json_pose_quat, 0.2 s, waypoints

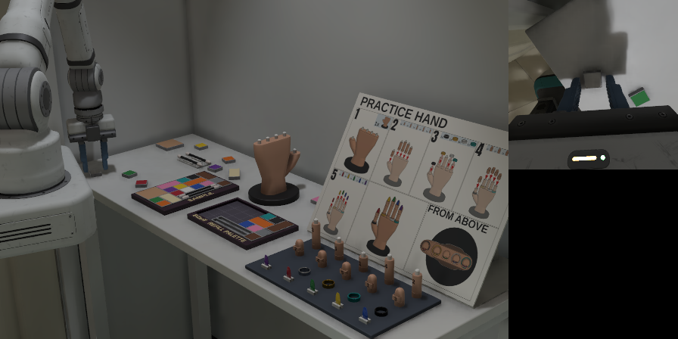R 255 435 25, 0 0 -100, 100 -6 0, 37. Base. Camera -34 -1532 737, 31 88 -35, 94 -35 -4
{"arm": {"position": [0.255, 0.435, 0.025], "rotation": [0.002, -0.726, -0.687, 0.000], "gripper": 0.037}, "base": [0.000, 0.000, 0.000]}

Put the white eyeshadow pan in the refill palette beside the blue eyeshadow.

{"arm": {"position": [0.254, 0.435, 0.019]}}
